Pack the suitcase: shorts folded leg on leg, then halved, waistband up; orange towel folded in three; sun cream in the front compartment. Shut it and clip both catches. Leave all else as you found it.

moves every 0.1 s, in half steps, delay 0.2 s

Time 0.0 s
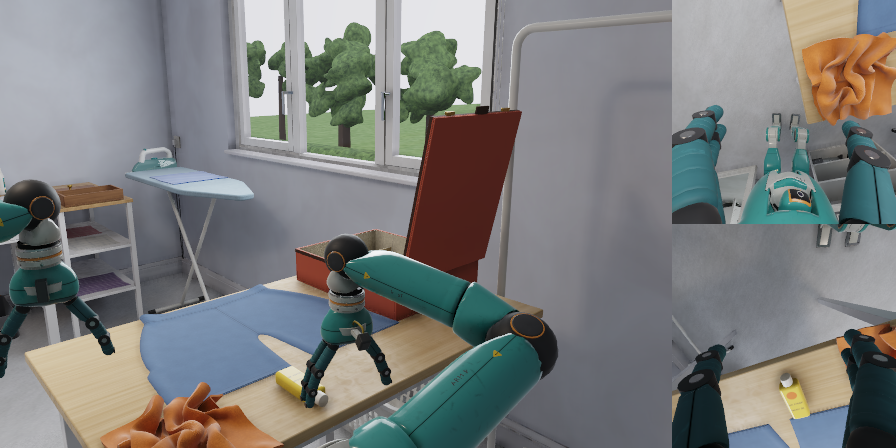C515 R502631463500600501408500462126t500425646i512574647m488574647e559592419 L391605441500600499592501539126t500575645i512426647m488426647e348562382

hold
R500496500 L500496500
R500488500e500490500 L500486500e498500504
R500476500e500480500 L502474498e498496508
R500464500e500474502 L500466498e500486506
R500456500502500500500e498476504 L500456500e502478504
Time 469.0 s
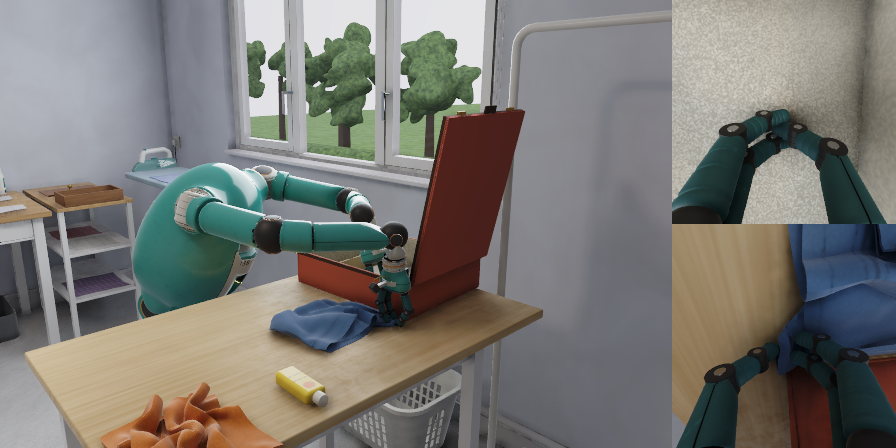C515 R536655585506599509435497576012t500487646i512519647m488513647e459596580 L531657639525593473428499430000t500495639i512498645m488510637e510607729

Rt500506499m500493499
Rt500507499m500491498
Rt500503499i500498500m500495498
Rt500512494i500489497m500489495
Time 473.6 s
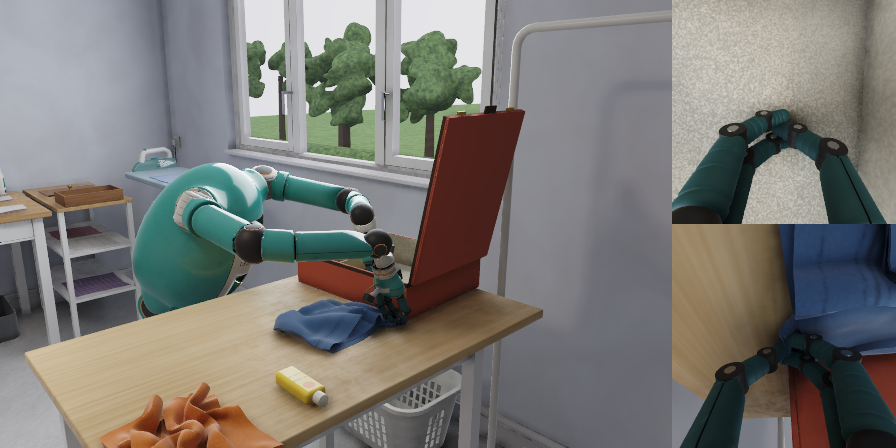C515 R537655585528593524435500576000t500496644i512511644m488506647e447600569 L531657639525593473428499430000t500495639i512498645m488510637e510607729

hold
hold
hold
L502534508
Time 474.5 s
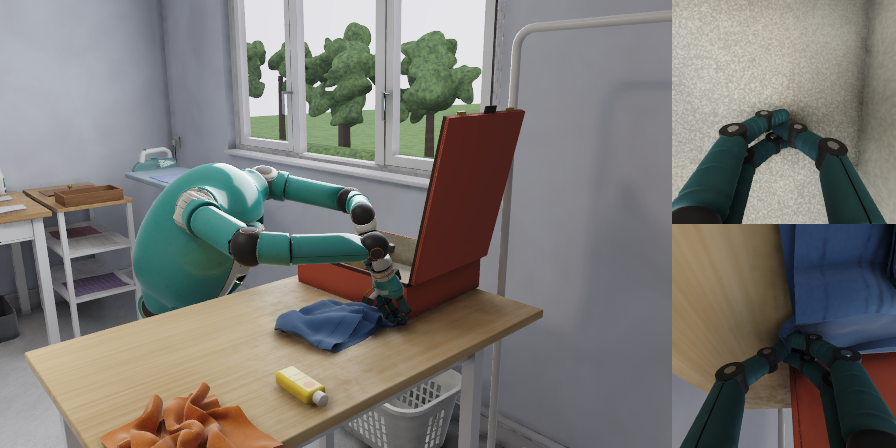C515 R538655585530592526435500576000t500496644i512511645m488506647e446600569 L531656640524594474428499430000t500497641i512497646m488509639e510606729

L502492500t500508504
hold
hold
Lt500504502i500501499m500492504
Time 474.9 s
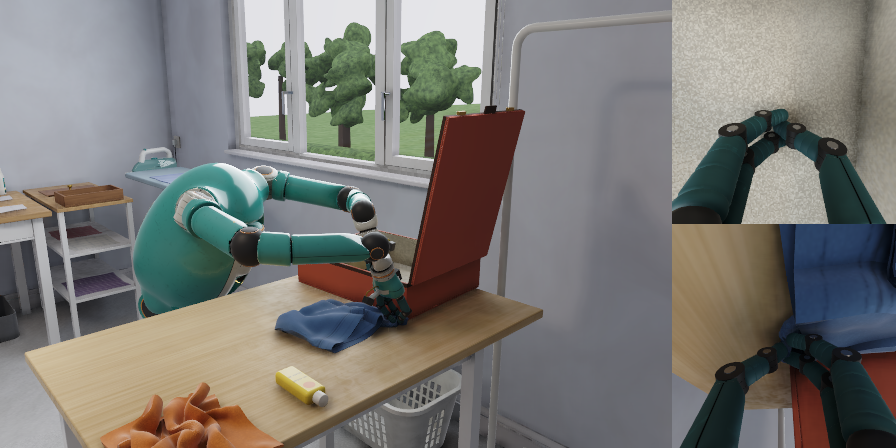C515 R538655585530592526435500576000t500496644i512511645m488506647e446600569 L531655640524594475428500430000t500497642i512497646m488507641e510605729

Lt500503502i500502499m500493504
Lt500502501i500503498
Lt500503502i500502499
L500502502t500506503i500499500m500491505
Lt500507503m500490505
Lt500508503i500497501m500489506
Lt500509503
hold
Lt500508503
hold
Lm500488506
Lt500508503i500497501
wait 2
Lt500508502
Li500496501
L500498500m500487506
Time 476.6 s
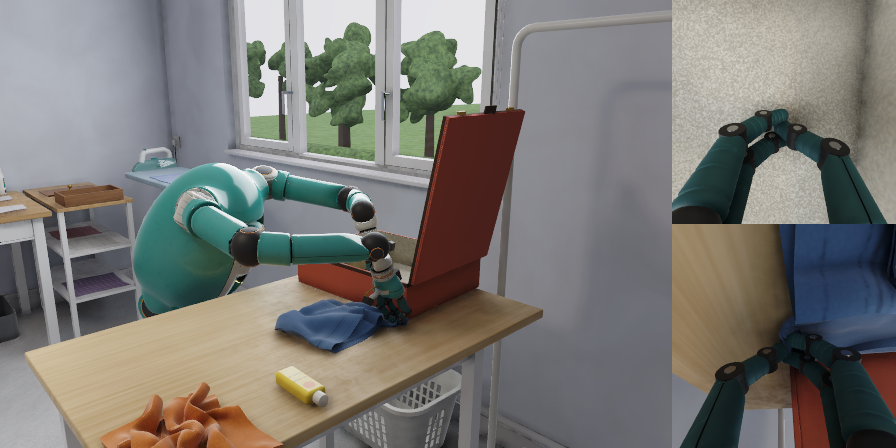C515 R538655585530592526435500576000t500496644i512511645m488506647e446600569 L531655640524594475428500430000t500499640i512497646m488508640e510605729

L500490500t500514504i500489502m500480507
L500480500t500525505i500479503m500474508
L500468498t500530504i500476502m500468508
L502460498t500527504
L504456498t500514501m500478503
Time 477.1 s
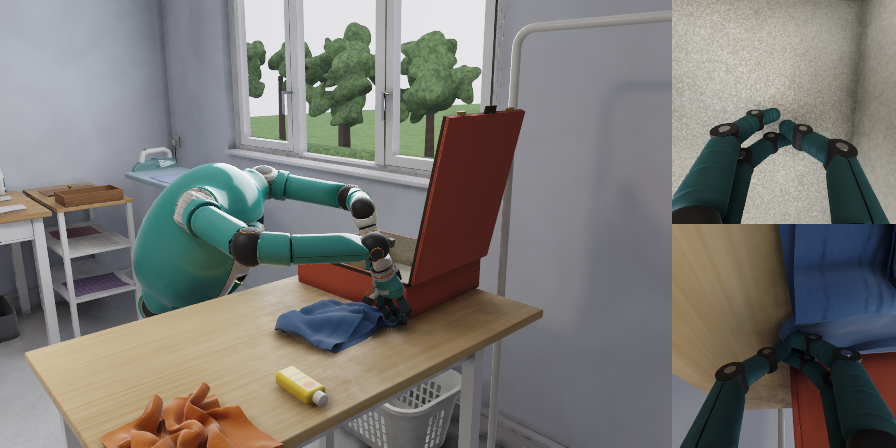C515 R538655585530592526435500576000t500496644i512511645m488506647e446600569 L531650640524594475428500430012t500516643i512480648m488494645e510603729

L504458496t500504500i500497499
L504460494t500500501i500500499m500495499
L502460494502500502500i500501499m500499499
L500456488504500504500t500499500
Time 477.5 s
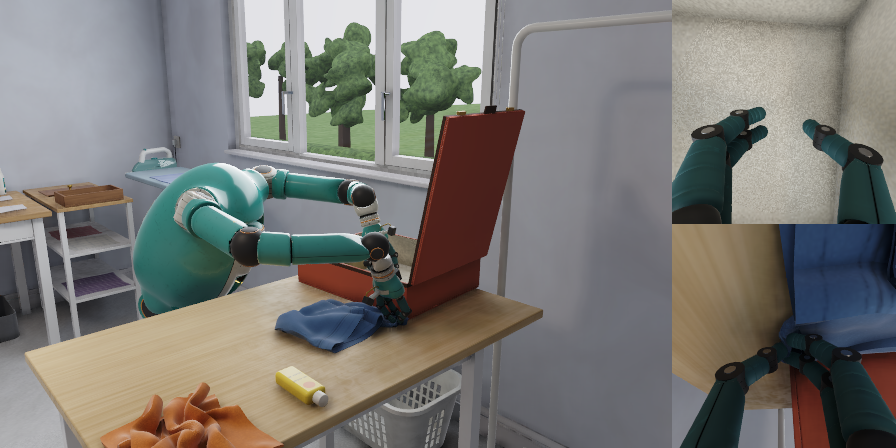C515 R538655585530592526435500576000t500496644i512511645m488506647e446600569 L532640639524594475428500430039t500529645i512472647m488473647e511598728

L497454482506500506500t500499500i500501500
L495456476506502508500t500499500i500501500m500501500
L491460474506502508500t500499500
L489472472506500506500
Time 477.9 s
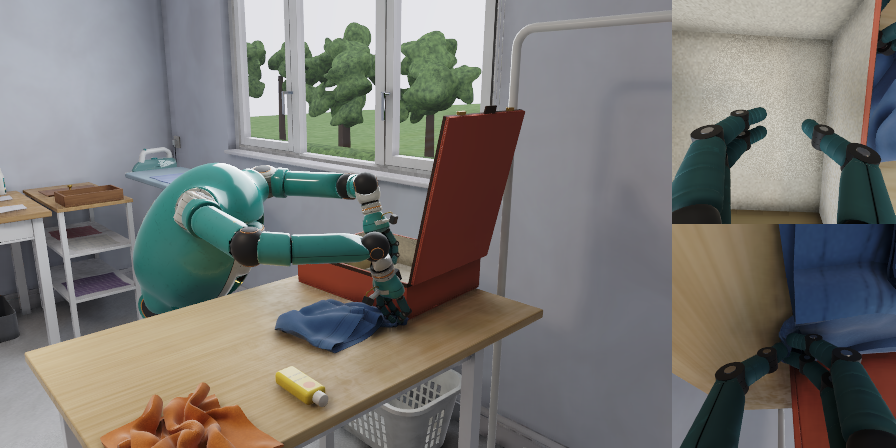C515 R538655585530592526435500576000t500496644i512511645m488506647e446600569 L531631636520596479428500431038t500528645i512473647m488473647e509591721

L487484472506500504500
L485492472
L481498471t500499501
L477500469
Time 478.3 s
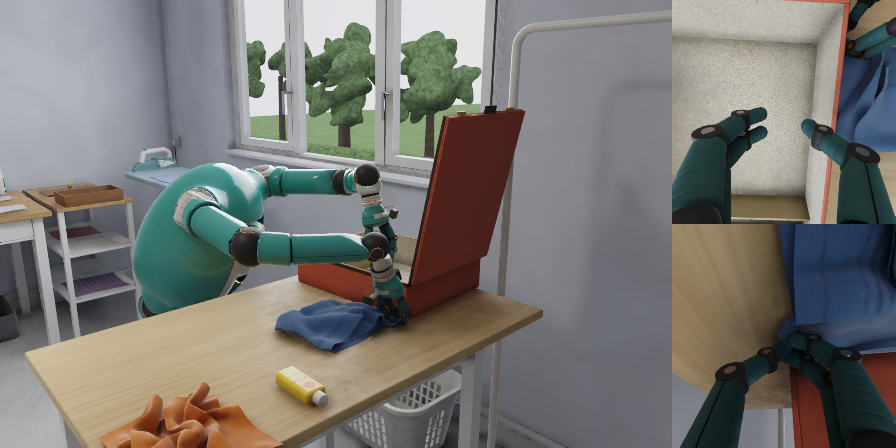C515 R538655585530592526435500576000t500496644i512511645m488506647e446600569 L528627630517597482428500431037t500528645i512474647m488474647e505587712

L475500469t500499500i500501499
L473500469
L475502473
L481502479
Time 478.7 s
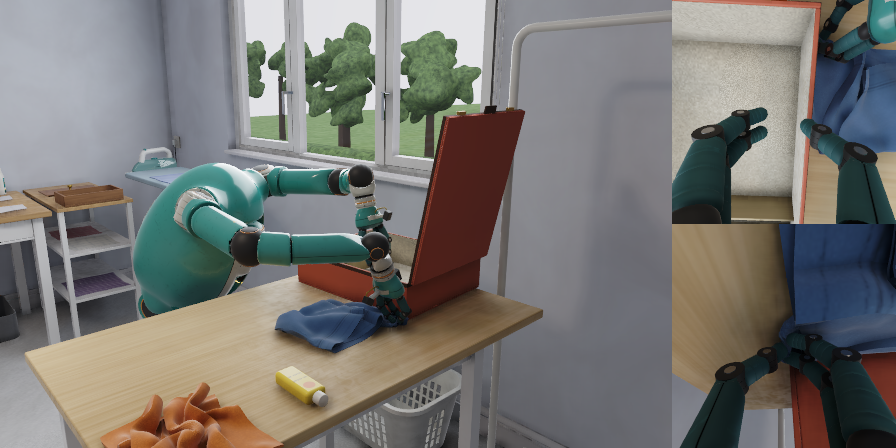C515 R538655585530592526435500576000t500496644i512511645m488506647e446600569 L522627622517597482428500431035t500526645i512475646m488474647e502586706

L488500486
L494500492
hold
hold
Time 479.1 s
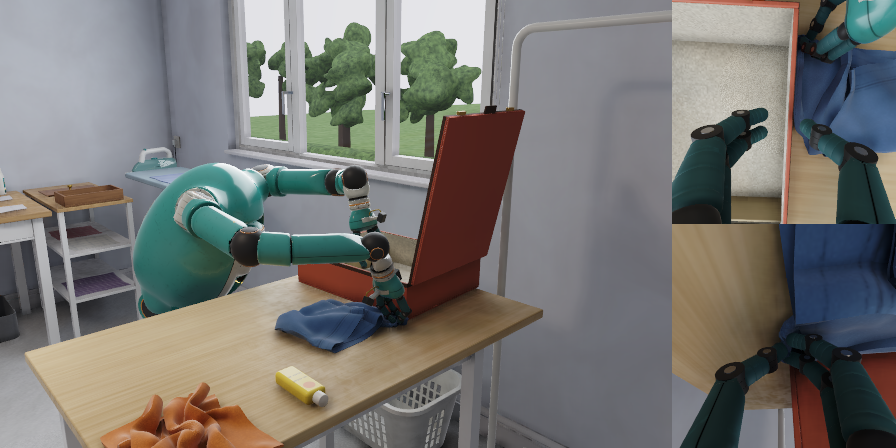C515 R538655585530592526435500576000t500496644i512511645m488506647e446600569 L519627620517597482428500431035t500526645i512475646m488474647e500586703

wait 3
L500498500
hold
hold
L502500500
hold
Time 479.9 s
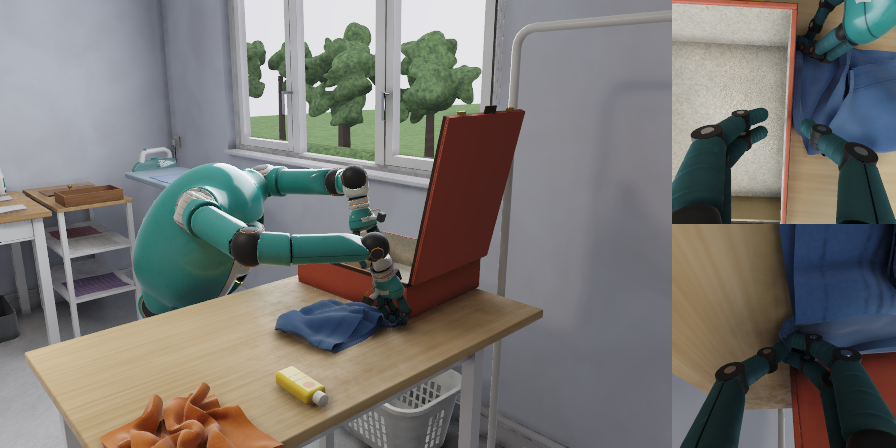C515 R538655585530592526435500576000t500496644i512511645m488506647e446600569 L520627620517597482428500431035t500526645i512475646m488474647e500585703

L500502500
L500506500
L500514500
L500520498
L498524498
L498526498
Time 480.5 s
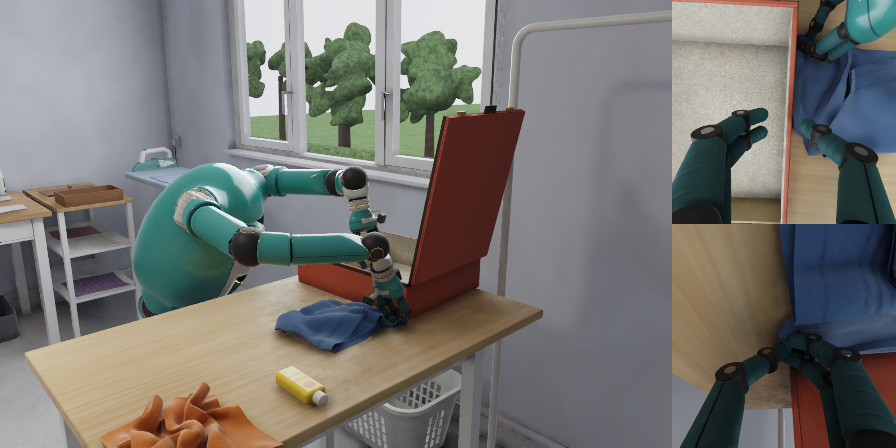C515 R538655585530592526435500576000t500496644i512511645m488506647e446600569 L519629620517597482428500431035t500526645i512475646m488474647e500587703

L498528498
L498524498
L500520498
L500514498
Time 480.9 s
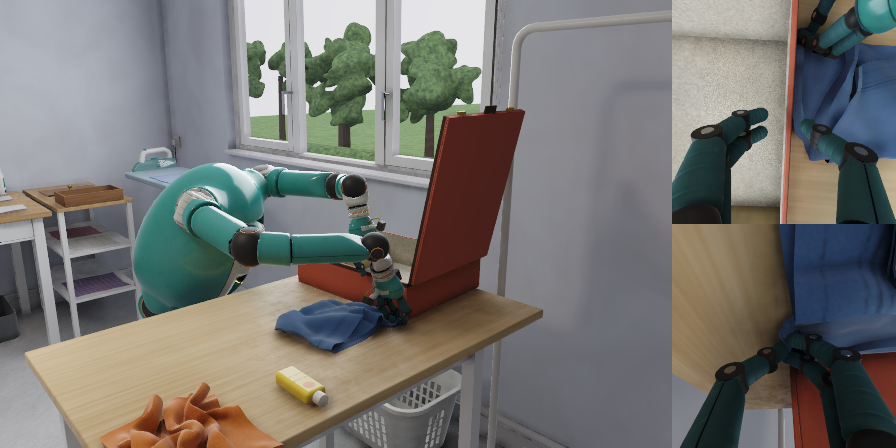C515 R538655585530592526435500576000t500496644i512511645m488506647e446600569 L519634619517597482428500431035t500526645i512475646m488474647e500590703

L500510500
L500506500
hold
hold
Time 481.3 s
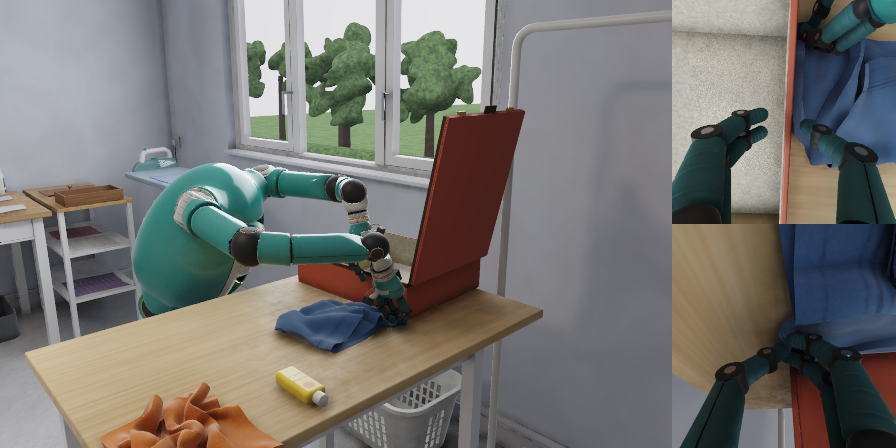C515 R538655585530592526435500576000t500496644i512511645m488506647e446600569 L519637619517597482428500431035t500526645i512475646m488474647e500591703

Lt500496500i500504500m500506499
hold
Lt500496500i500504500m500505500
Lt500496500i500504500m500504500
Lt500496500i500504500m500504500
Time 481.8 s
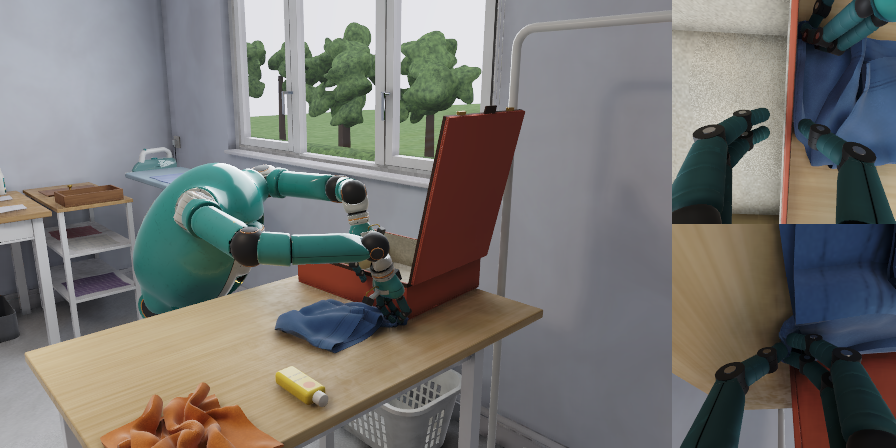C515 R538655585530592526435500576000t500496644i512511645m488506647e446600569 L519637619517597482428500431028t500523645i512478646m488479646e500591703

Lt500496500i500504500m500505500
Lt500496500i500504500m500504500
Lt500496500i500504500m500504500
Lt500496500i500504500m500505500
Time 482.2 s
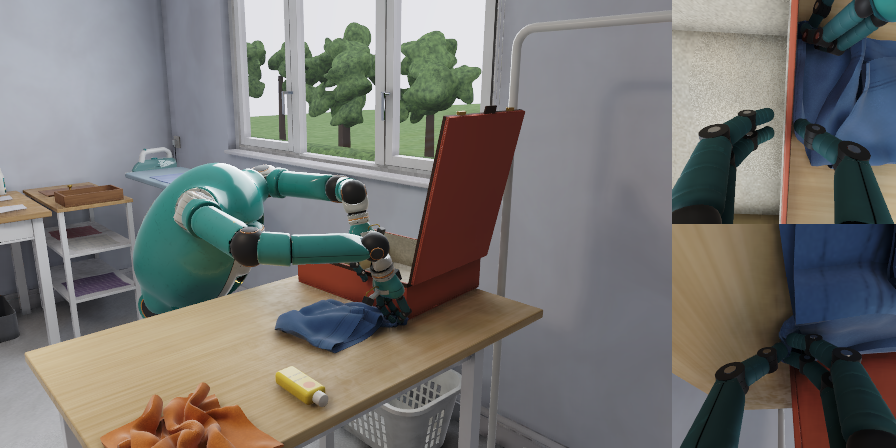C515 R538655585530592526435500576000t500496644i512511645m488506647e446600569 L519637619517597482428500431019t500519645i512482646m488483646e500591703

Lt500496500i500504500
Lt500496500i500504500m500505500
Lt500501500i500504500m500505500
Li500504500m500505500
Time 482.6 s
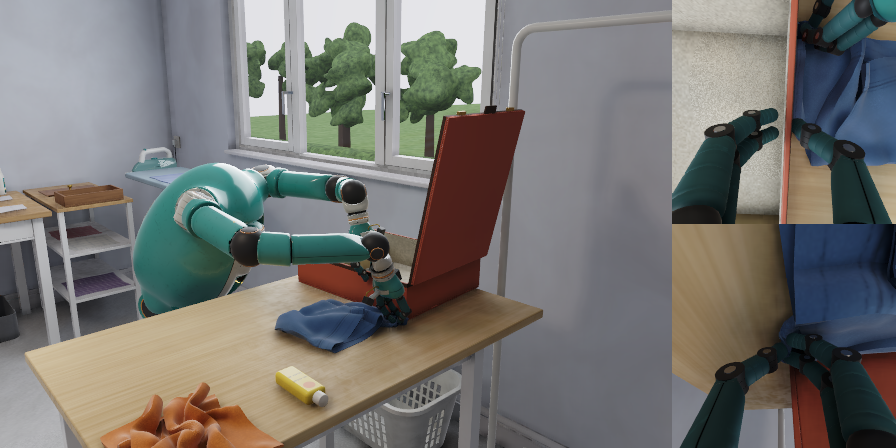C515 R538655585530592526435500576000t500496644i512511645m488506647e446600569 L519637619517597482428500431010t500515646i512487646m488488646e500591703

Li500504500m500505500
Li500504500m500504500
Li500505500
Lt500498500i500500499
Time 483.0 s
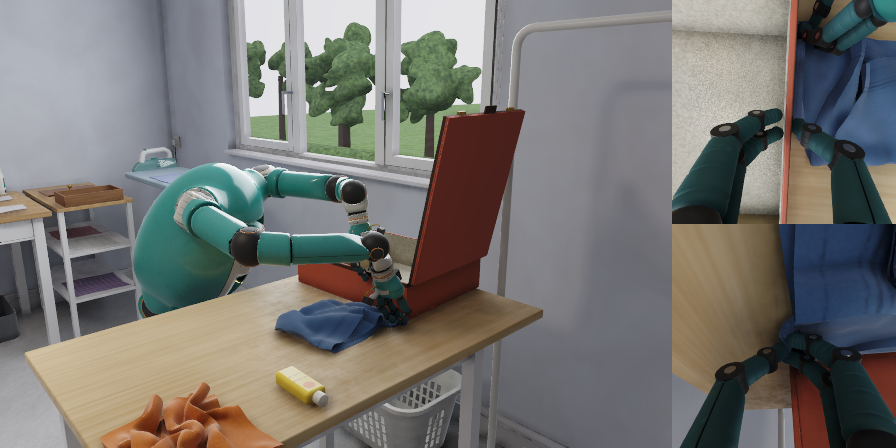C515 R538655585530592526435500576000t500496644i512511645m488506647e446600569 L519637619517597482428500431006t500516646i512491646m488494647e500591703

Lt500487495i500507496m500509495
Lt500478489i500514492m500516491
Lt500474485i500518490m500521488
Li500517491
L500498500t500475486i500517491
hold
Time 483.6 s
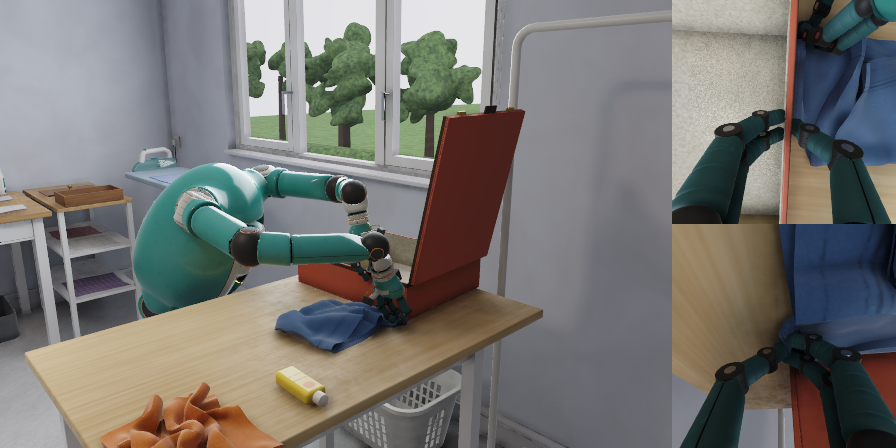C515 R538655585530592526435500576000t500496644i512511645m488506647e446600569 L519637619517597482428500431000t500512644i512495645m488496646e500591703

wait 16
L500496500
hold
hold
L500496500500500502500
L500492502
L502486502498500502500
L502482504496500502500
L504480504496498502500
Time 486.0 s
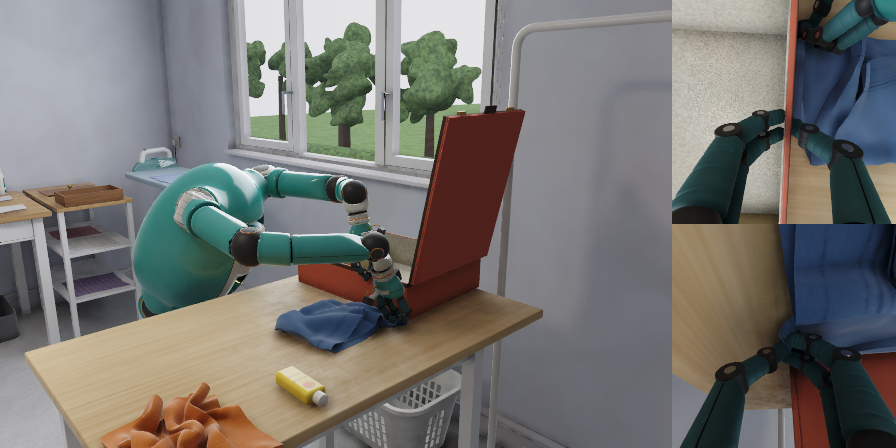C515 R538655585530592526435500576000t500496644i512511645m488506647e446600569 L519637619516597483428499431000t500513644i512495645m488496646e500591703

L502482504496498504500
L504482504
L504482504498500502500
L502474506496500502500
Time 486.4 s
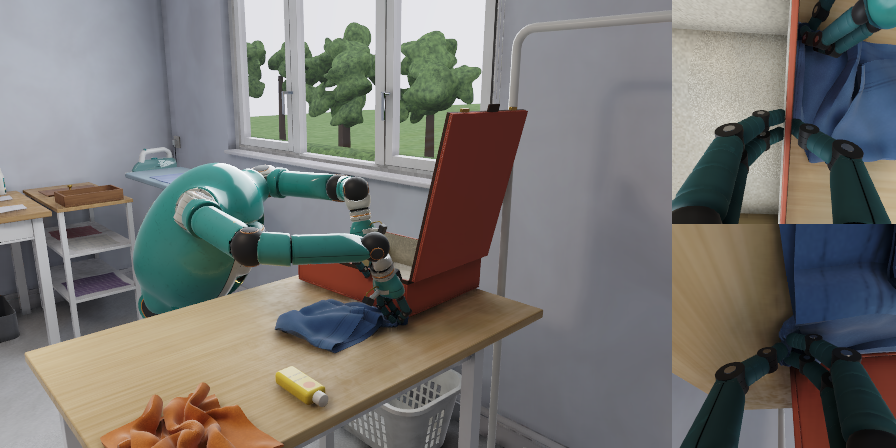C515 R538655585530591527435500576000t500496644i512511645m488506646e446600569 L519634620514597480428496430000t500513644i512496645m488496646e501590704

L502474506496500504500
L502478504
L502480504496500502500
L504476506496500502500
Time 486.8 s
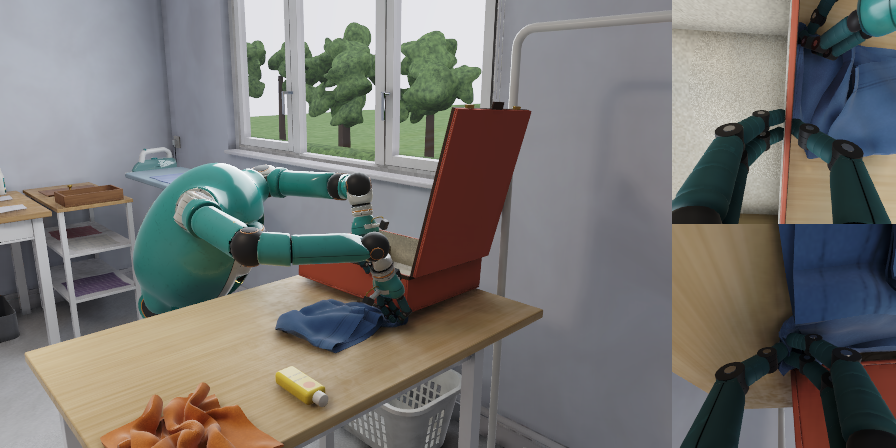C515 R538654585531591527435500576000t500496644i512511645m488506646e446600569 L520632620512597479428493431000t500513645i512496645m488496646e502589705

L506472506496500502500
L506472506496500502500
L508470506496500502500
L508470506496498502500
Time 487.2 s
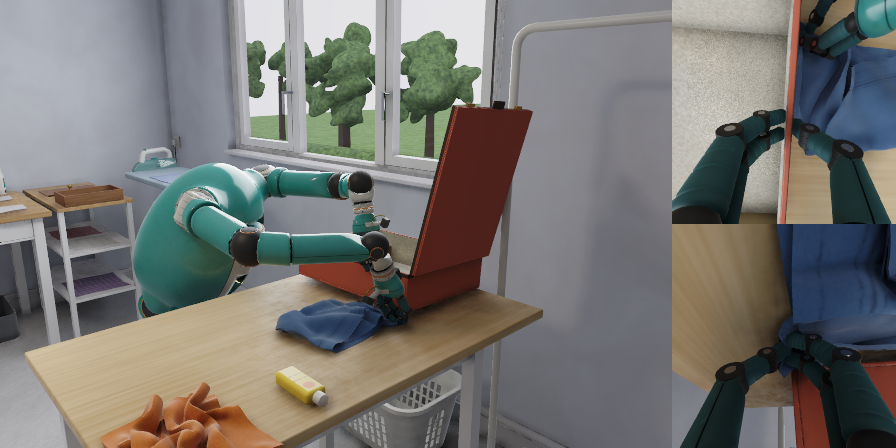C515 R538654585531591527434500576000t500497644i512511645m488506646e446600568 L520630621510597477428491431000t500513645i512496645m488496646e502589707

L508472508496498502500
L512484510498498502500t500473485
hold
L510490508
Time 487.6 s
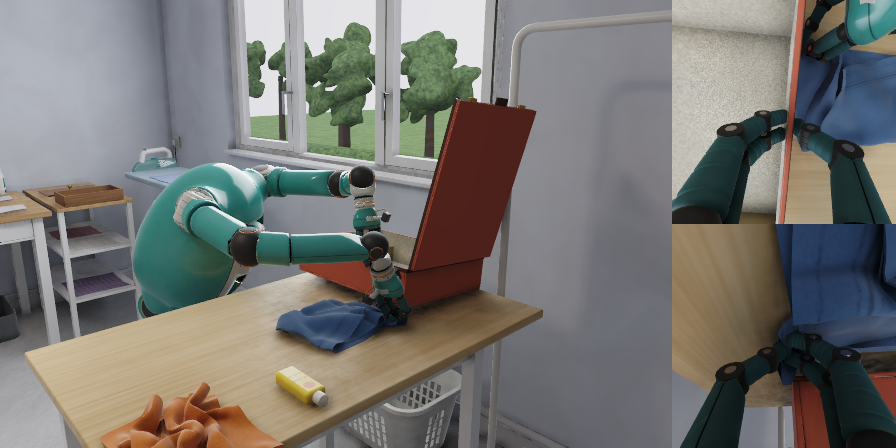C515 R538654585531591527435500576000t500497644i512510645m488506646e446600568 L520627621508596475428488432000t500515645i512498644m488497646e503588707

hold
hold
L510496506t500485493i500508496m500510495
Lt500499500i500501500m500501500
L510494508t500501500i500498500m500498500
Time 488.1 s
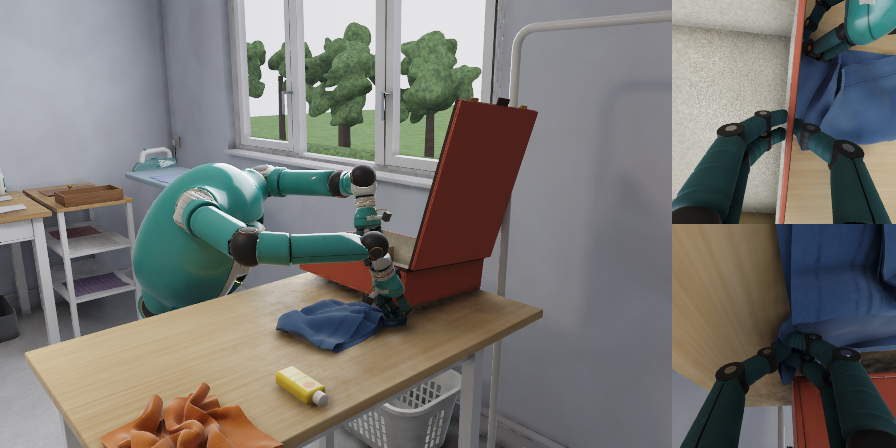C515 R538654585531591527435500576000t500497644i512510645m488506646e446600568 L520627621507596475428488432001t500516646i512498644m488497646e503588707

Lt500501499i500496500m500496500
Lt500503499i500490501m500490501
Lt500513500i500481502m500480501
Lt500513500i500479502m500479501
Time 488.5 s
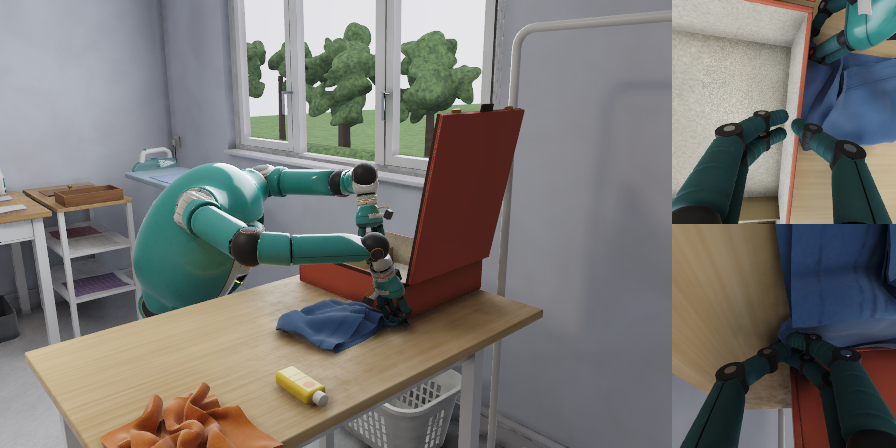C515 R538655585530592526435500576000t500497644i512510645m488506646e446600569 L522626622508596474429488431007t500518645i512494644m488494646e503587708

Lt500508500
Lt500502500i500491501
hold
Lm500498500
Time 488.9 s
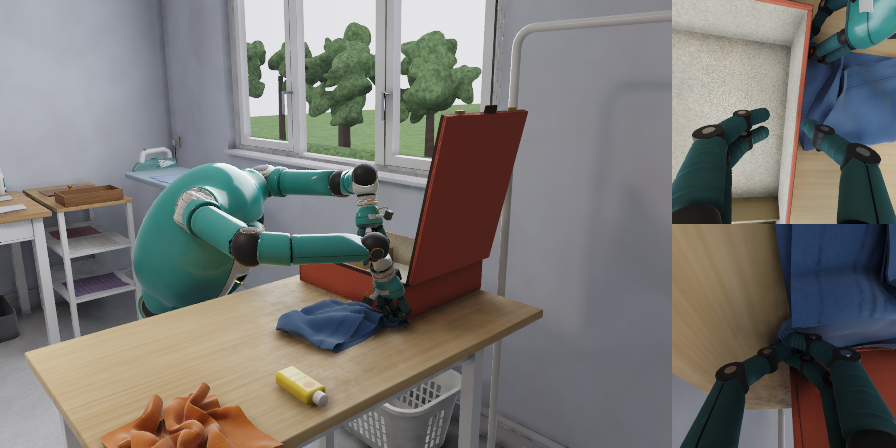C515 R538655585530592526435500576000t500497644i512510645m488506646e446600569 L522626622508596475429488431038t500530646i512474646m488474647e503588708

Li500499500m500499500
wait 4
L500502498
hold
L500500500
hold
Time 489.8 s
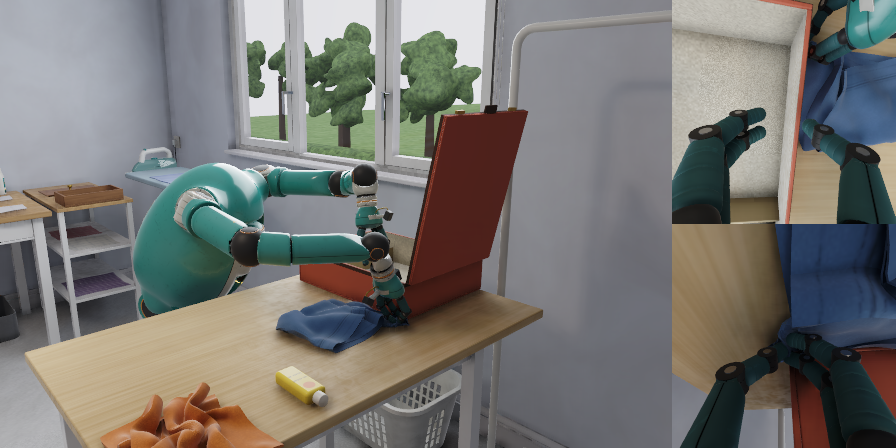C515 R538655585530592526435500576000t500497644i512510645m488506646e446600569 L521626622508596475429488431040t500529646i512472647m488472647e503588708

hold
R498502496
R496500494
R496500494
R496500494
R496500494
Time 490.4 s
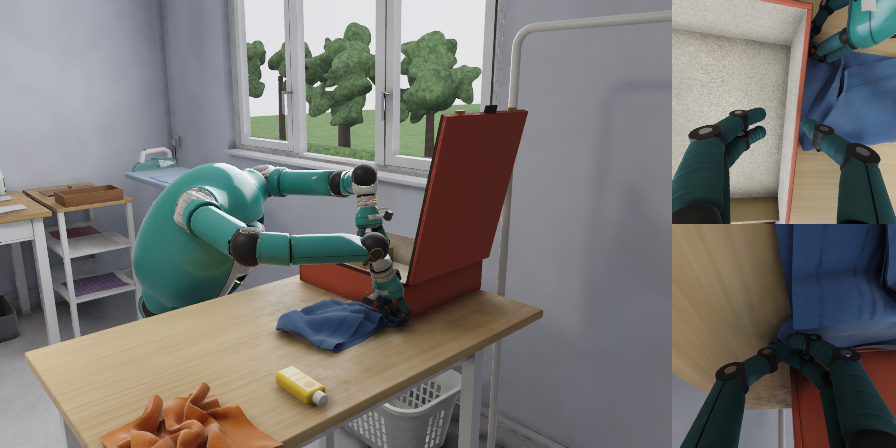C515 R538655585530592526435500576000t500497644i512510645m488506646e445600568 L521626622508596475429488431040t500529646i512472647m488472647e503588708

R496500494
R496500492
R496500492
R496500492
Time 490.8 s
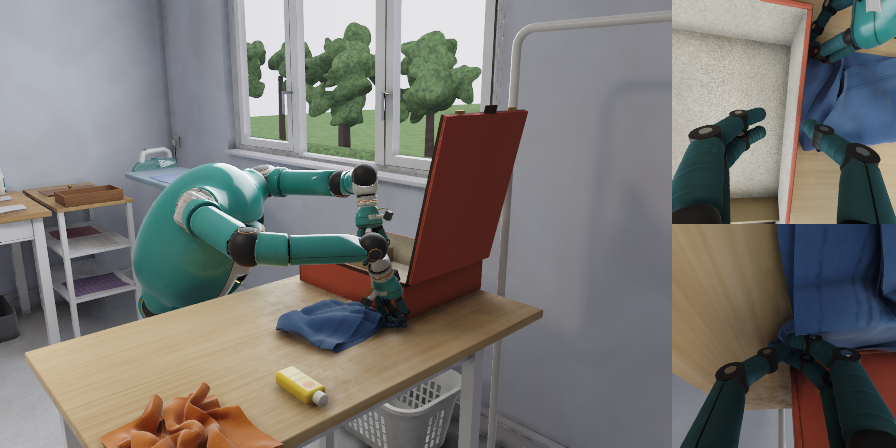C515 R537655584530591527435500576000t500497644i512510645m488506646e444600568 L521626622508596475429488431040t500529646i512472647m488472647e503588708

R496500490
R496500488
R494500488
R494500486
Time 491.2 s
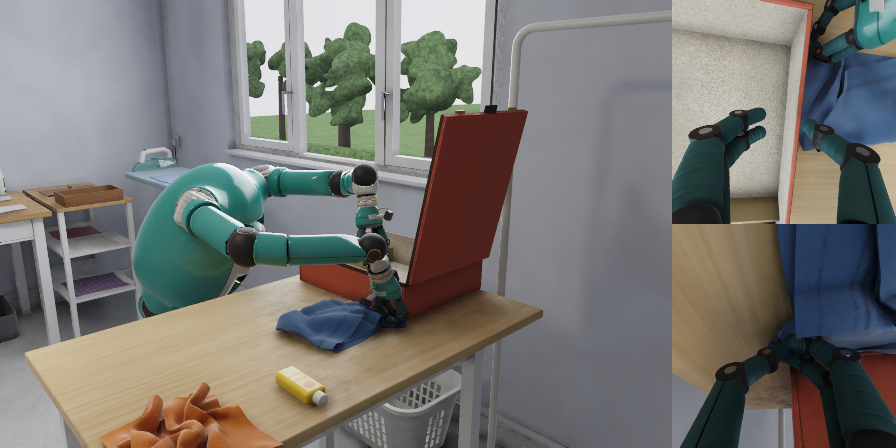C515 R536655583530591527434500575000t500497644i512510645m488506647e444600567 L521626622508596475429488431040t500529646i512472647m488472647e503588708

R494498486
R492498486
R492498486
R500500500500500500500
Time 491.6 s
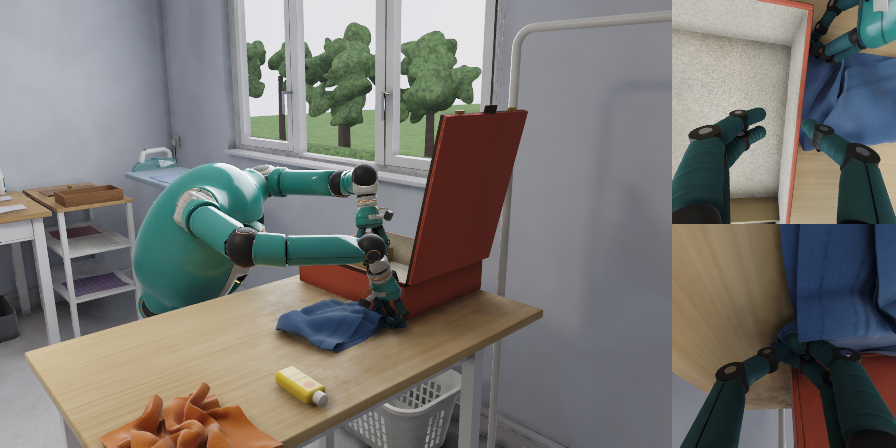C515 R535655582530591527434500575000t500497644i512510645m488506647e443600567 L522626622508596475429488431040t500529646i512472647m488472647e503588708

hold
R502500498
hold
hold
